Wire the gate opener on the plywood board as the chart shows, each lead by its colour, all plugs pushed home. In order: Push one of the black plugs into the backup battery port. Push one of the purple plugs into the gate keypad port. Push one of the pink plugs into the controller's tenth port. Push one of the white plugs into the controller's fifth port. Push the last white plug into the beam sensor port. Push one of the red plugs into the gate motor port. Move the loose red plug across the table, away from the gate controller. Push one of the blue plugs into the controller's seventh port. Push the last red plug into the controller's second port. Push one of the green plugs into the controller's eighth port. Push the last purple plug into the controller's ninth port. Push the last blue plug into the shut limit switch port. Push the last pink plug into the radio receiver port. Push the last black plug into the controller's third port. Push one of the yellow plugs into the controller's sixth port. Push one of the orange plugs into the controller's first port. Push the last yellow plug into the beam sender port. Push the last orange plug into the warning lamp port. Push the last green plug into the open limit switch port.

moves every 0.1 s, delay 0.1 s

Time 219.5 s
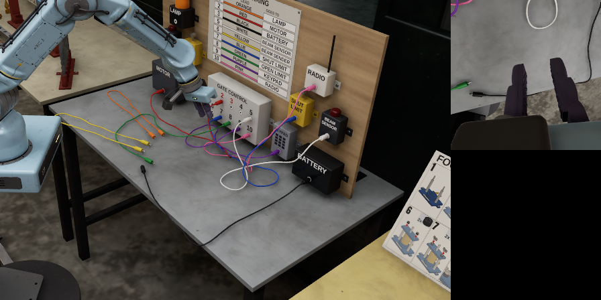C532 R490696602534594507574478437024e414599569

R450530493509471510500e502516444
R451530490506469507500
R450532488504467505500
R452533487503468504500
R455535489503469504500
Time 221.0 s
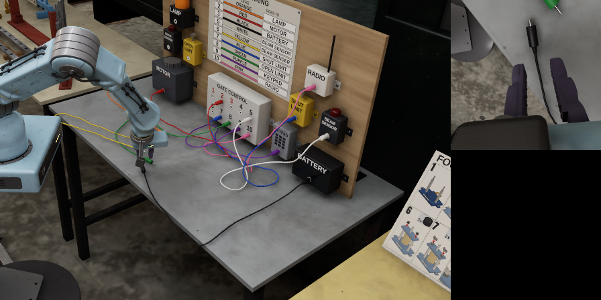C532 R447731596490594531596500529024e421620537

R498519505506501502500
R497526507508501503500
R497527508507501502500
R497523508504501501500
R498516506
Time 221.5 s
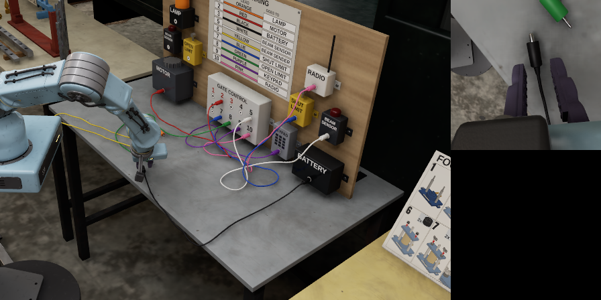C532 R446743600488590542596500527024e427635533

R499511504
R500506502
hold
hold
R500500500500500500476
hold
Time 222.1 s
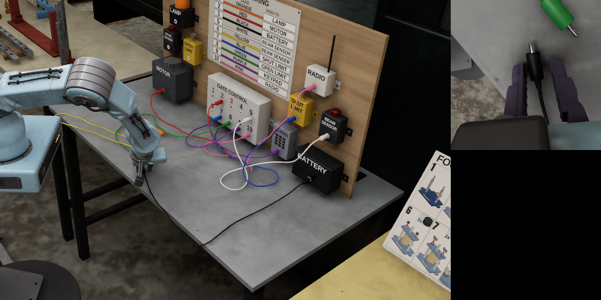C532 R445746601488590542596500527024e428636534

hold
hold
hold
hold
hold
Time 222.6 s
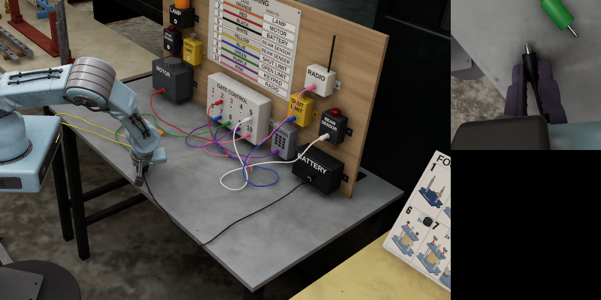C532 R445746601488590542596500527012e428637534

hold
R501492501
R504482503501501500500
R512471509500504500500
R523464516500508500500
R532465524500515500500
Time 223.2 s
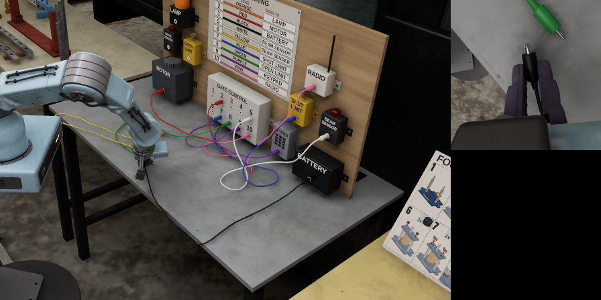C532 R449736604490590542597500523012e425629535

R539468529500522500500
R542474532500525500500
R544478533500526500500
R545481533500526500500
R547483534499526499500
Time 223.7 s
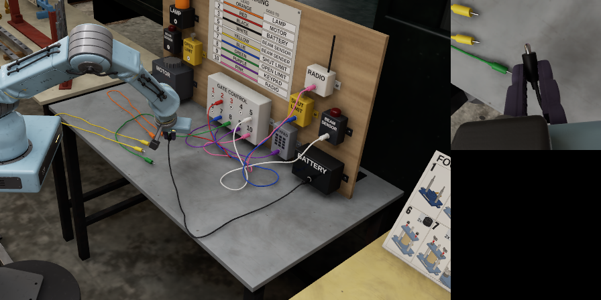C532 R472721620508590543598501479012e428620555

R546485534499526499500
R547485534499526499500
R546487533499526499500
R546490533499525499500
R543493532499520499500
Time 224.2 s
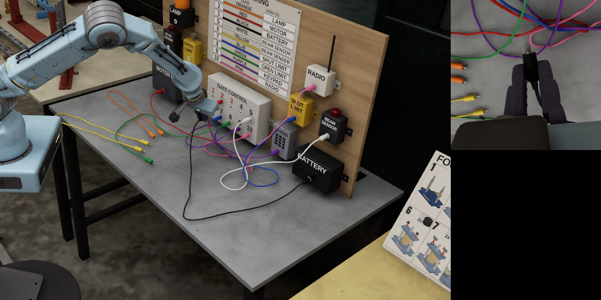C532 R498712638528590534576500435012e432618586

R538497529500513500500
R527501521500507500500
R516503512
R508502505
hold
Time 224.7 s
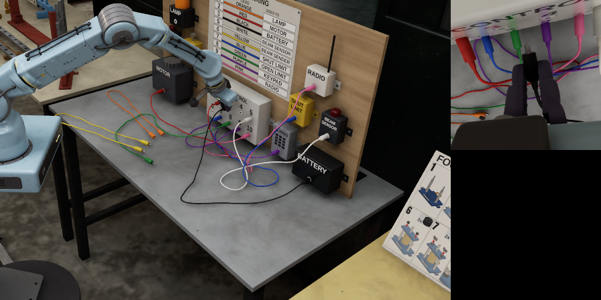C532 R514711650533590528564501423012e436627598

hold
hold
hold
R498503503
R496506507
R494509511500500499500
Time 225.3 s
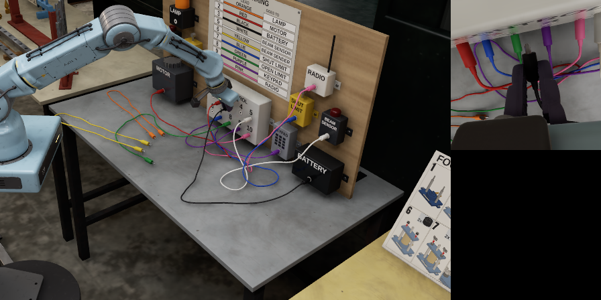C532 R513713651533590528564500423012e436627599

R494510512
R496508511
R498506509
R501503507
R504501505
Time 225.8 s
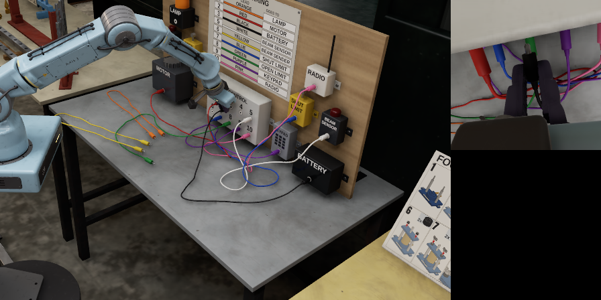C532 R512717657534590528564500423012e436629604

R505500504
R505500504
R506501505
R507501506
R508501507501500499500
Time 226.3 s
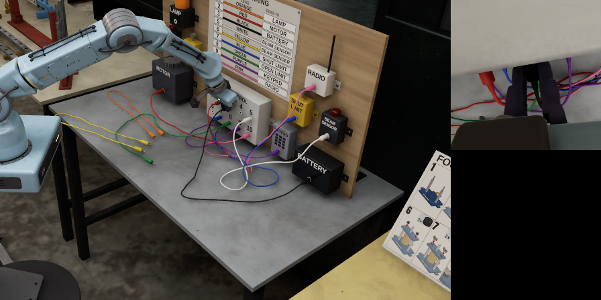C532 R513716658534590528564500423012e437632605

R508501507
R503501502
R501501500
R500501500
hold
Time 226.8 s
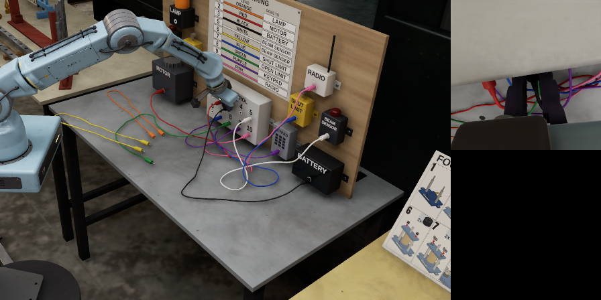C532 R514717659535589529564500423012e437632605

R500500500
hold
R500500500500500500512
hold
hold
hold
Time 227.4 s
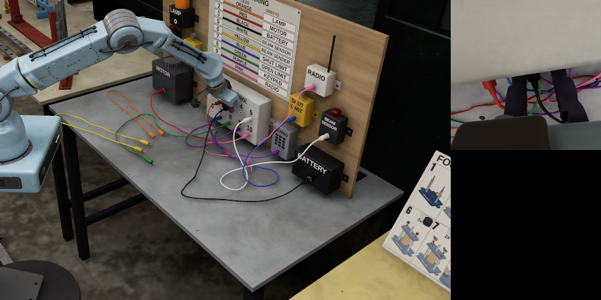C532 R514717659535589529564500423024e437632605

R499499499
R495494496
R488488493
R473486489500504500500
R460490486499509501500
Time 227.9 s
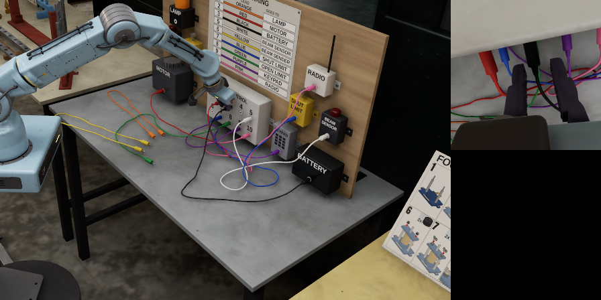C532 R508713656535589528562500421024e432623604

R453497487498518502500
R451504487498527503500
R451508488498530503500
R452508487498530502500
R452508488499531502500
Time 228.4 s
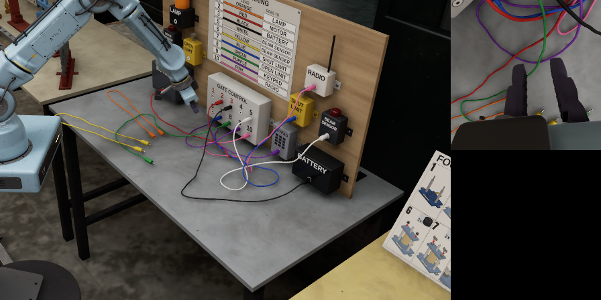C532 R481715649540591508520500402024e411607623

R452509489499531503500
R452510488499531503500
R452511489500530503500
R451513489500530503500
R452514488500530503500
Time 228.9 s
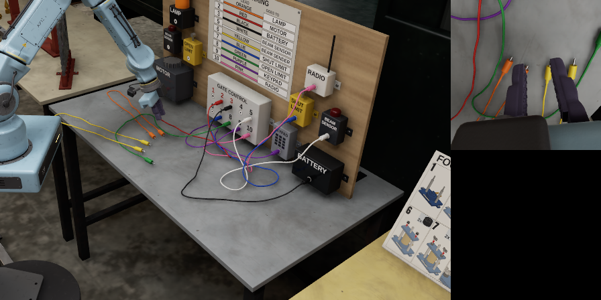C532 R454720644533594488463501407024e391606643

R454517489500526502500
R458519489500520502500
R473518491500512501500
R487515494
R496508497
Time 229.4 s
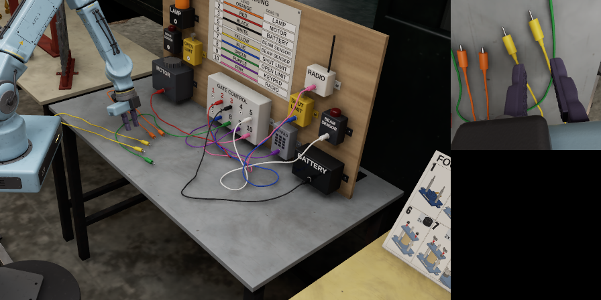C532 R436729639526594479436500423024e384610651

R499503499
hold
hold
R502506497499497499496
R504514494498493497500
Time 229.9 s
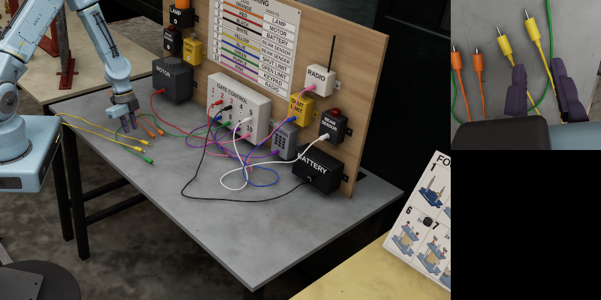C532 R436731638526594479438500422022e385611652

R507522492497488495500
R509526491496485493500
R509526492497489494500
R507522494498494497500
R506515496
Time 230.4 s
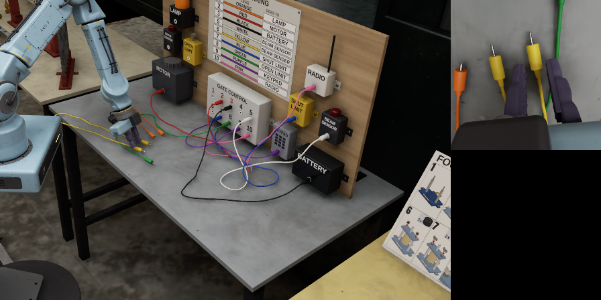C532 R440744634538590480454500411020e390624659

R503508498500500499480
R501503499
R500501500500500500500
hold
hold
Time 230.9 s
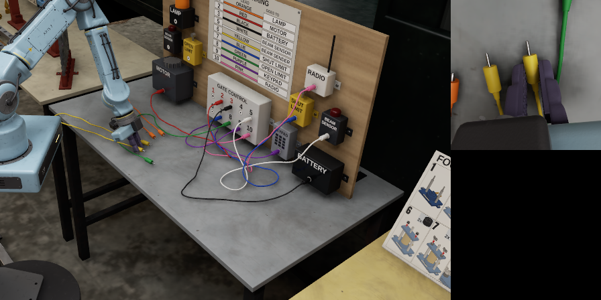C532 R441746633539590480454500411013e391626660

hold
hold
hold
R499492502
R499483505500499500500
R505470512498494501500
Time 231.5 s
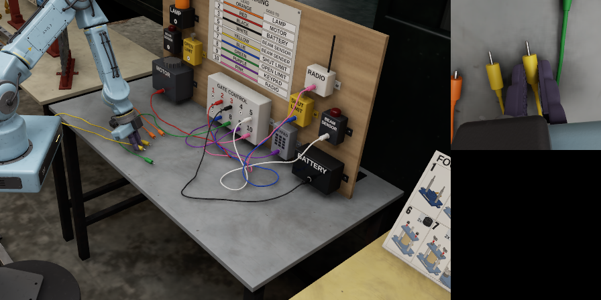C532 R441743635539590480455500411012e389623659

R512462520496489502500
R521463525493482502500
R527470527491475502500
R533476529490472502500
R535479528491472501500e512494488
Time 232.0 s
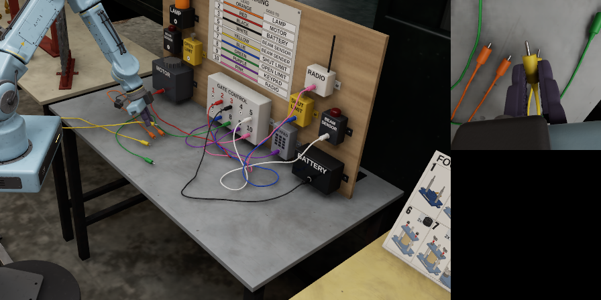C532 R453725648542589483491486401012e385613654

R535482529491473499500e515498490
R538484529491472498500
R538487529491472497500
R539490528491473496500
R542495527492473496500
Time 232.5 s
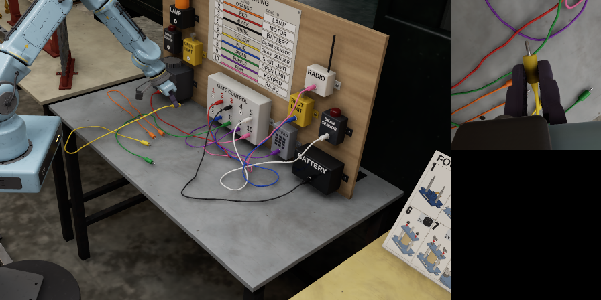C532 R474716663552585492540467414012e394614649

R545502526493475496500
R542514518496485496500
R535524510499494498500
R523524503
R511518498501499500500
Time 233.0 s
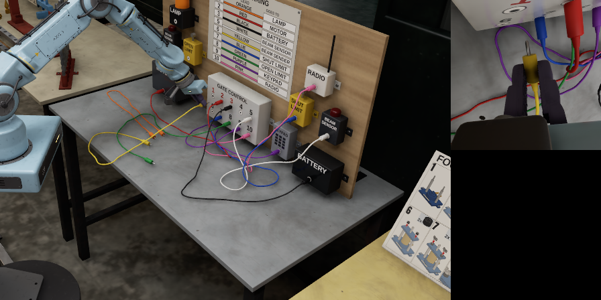C532 R495724670557582499558459430012e410627647

R503509498
hold
R500501499
hold
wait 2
R499504503
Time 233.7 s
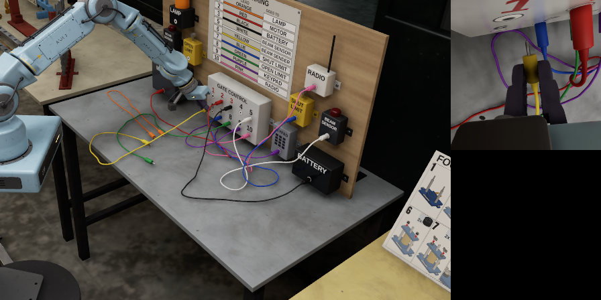C532 R496726670557582500559460430012e411629647

R498508505
R498513508500500499500
R498515511
R498514511
R500510507
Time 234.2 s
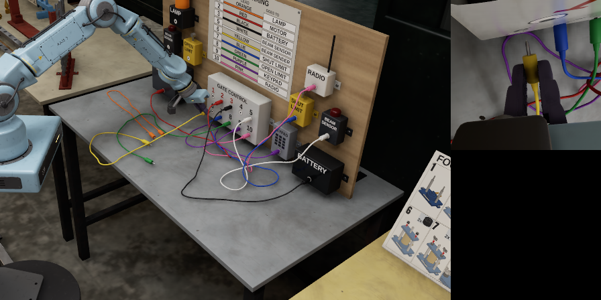C532 R495733674557582500559459430012e411635651

R502504505501500500500
R504501505
R506500505
R507500506
R508501506
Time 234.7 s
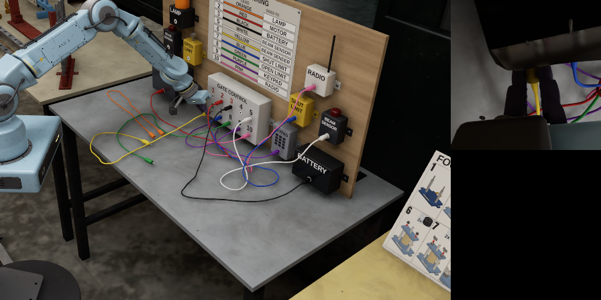C532 R497734677557582501558460430012e412638651

R508501507
R508501506
R508501507
R503501502
R500501499
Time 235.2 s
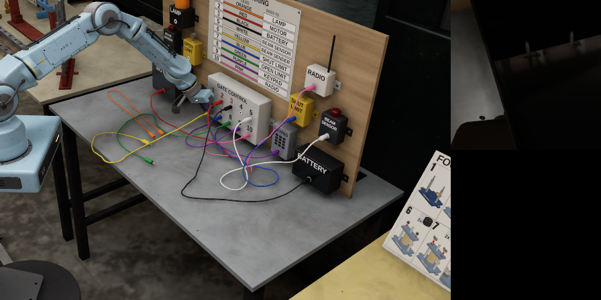C532 R499733679557582500558460430012e414640651

hold
hold
R499501499500500500512
hold
hold
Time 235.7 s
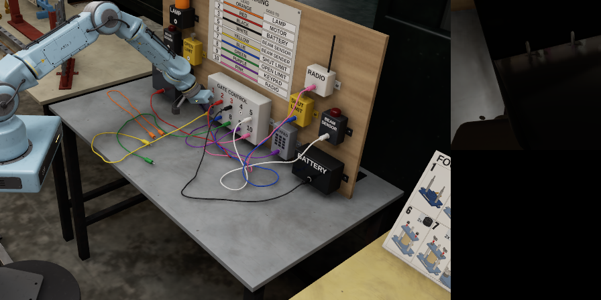C532 R498734678558582501559460430024e413639651

hold
R499498500
R494494499
R487489497500501500500
R478486495501508501500
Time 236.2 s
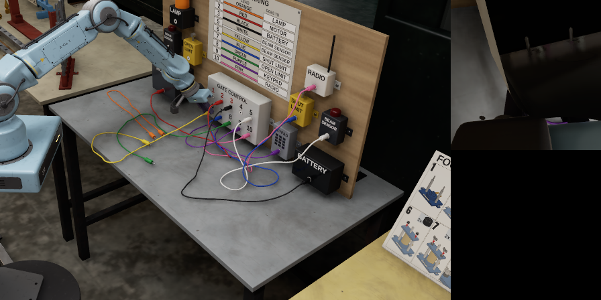C532 R495731678557582501558460429024e411636651

R472485494502515502500
R474490494503522504500
R480495495504527505500
R483498495504529504500
R482498496505529504500
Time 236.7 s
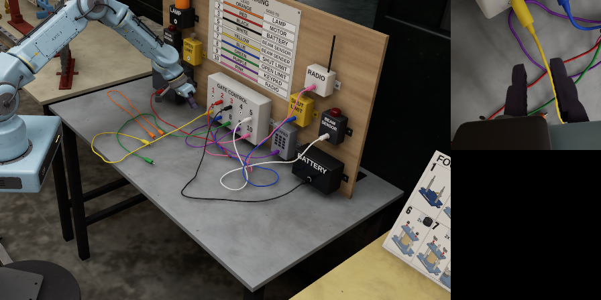C532 R483727675549586484526468409024e401631656

R482498496506529503500
R483498495506529502500
R482499496506529502500
R483499497506528501500
R483499497506528501500
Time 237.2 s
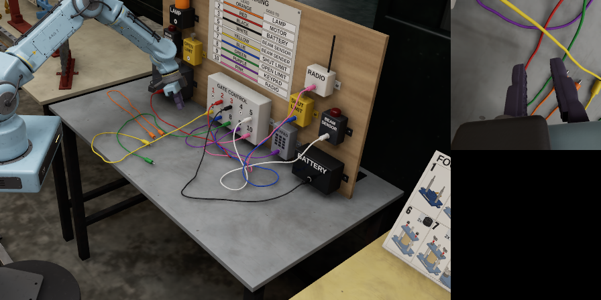C532 R473726673533590472474480405024e397631659

R482499496506529500500
R482499496507529499500
R482499497506528498476
R483500496506528497500
R483502495506528497500
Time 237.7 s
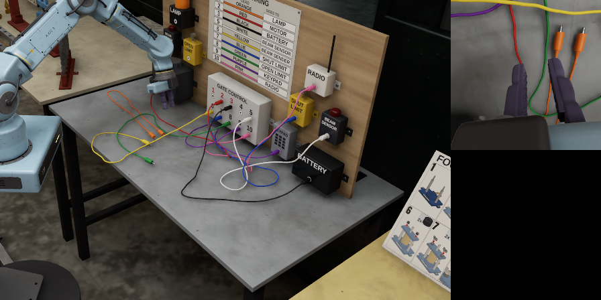C532 R463725671519593469427492432012e393630661

R484504495505526497500
R485507494504523497500
R489510494502515498500
R493511494501507499500
R497508497
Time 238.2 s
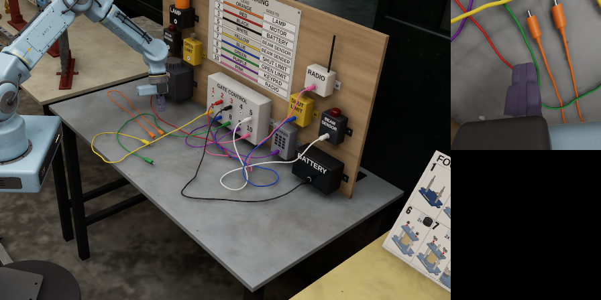C532 R456730668513594470408500461000e389630664

hold
R500500500
hold
R500501500500500500521
R498506500499497499500
R496513499497494498500
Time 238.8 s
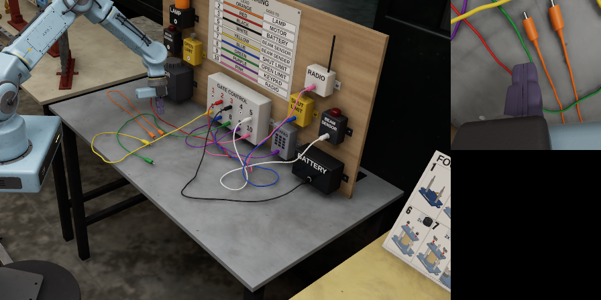C532 R456731668514594470409500459008e389631664

R493521499494490497500
R494526499492487496500
R494526500494490496500
R496522499497496498500
R498515499
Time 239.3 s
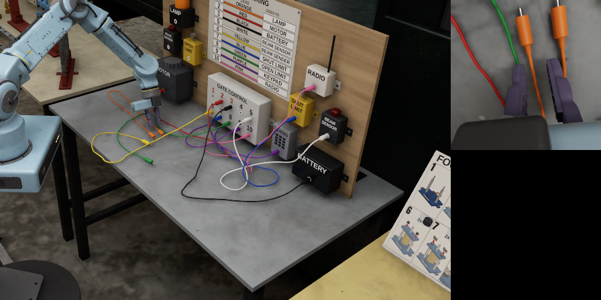C532 R452744668524590463416500445021e384641671

R500509499
R503504499
R507501497
R511501494
R512501491
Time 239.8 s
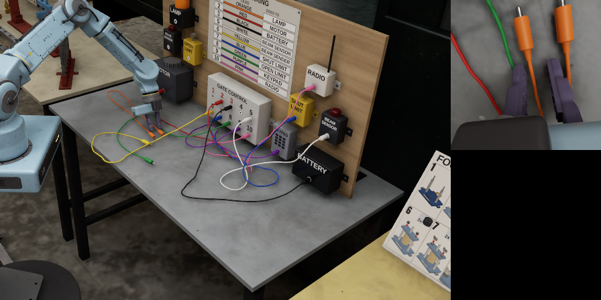C532 R455746666524590463416500445021e386643671

R510501489
R509501488
R508501489
R505501492
R502502496
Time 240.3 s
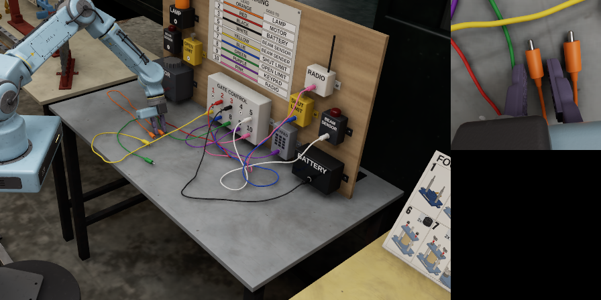C532 R458746661524590463416500445021e390643669

hold
R501501499500500500479
hold
hold
hold
hold
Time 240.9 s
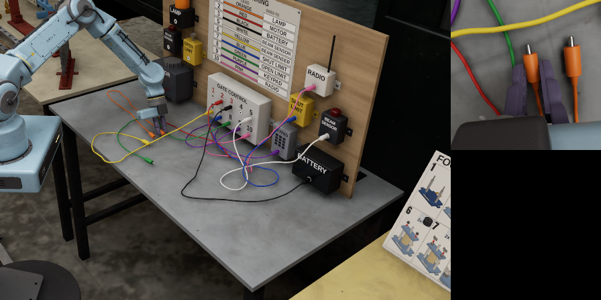C532 R459746661524590464416500445013e390642668

hold
hold
hold
R500493501
R499483503500498500500
R501470506500492500500
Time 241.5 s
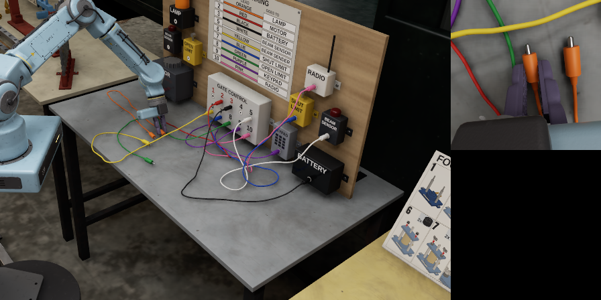C532 R459744661524590464416500445012e389640668

R504462507500484500500
R507464505500477500500
R510471504500473500500
R514476503500471500500
R517478502500471500500
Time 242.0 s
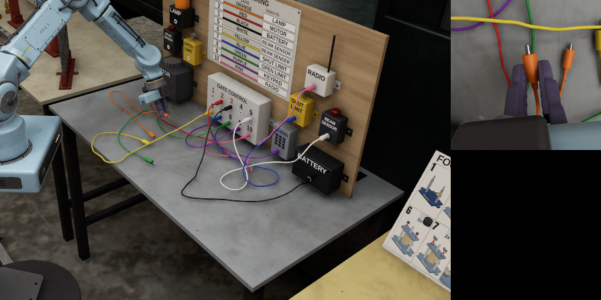C532 R463726664536590476444500417012e388622659

R519480501500471500500
R521482500500470500500
R523485499500471500500
R525487499501471500500
R525490500501471501500
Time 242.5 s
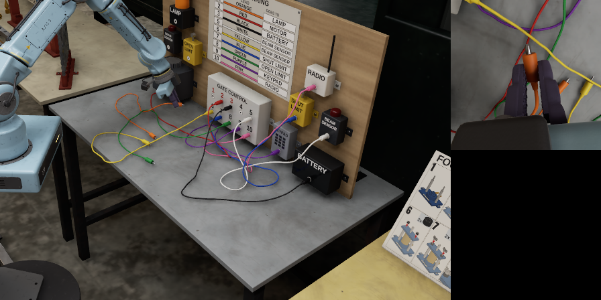C532 R474716664544590498497499400012e401612641

R525491500500471501500
R526492502500470501500
R526493505501471501500
R529495509501473500500
R529498512501478500500
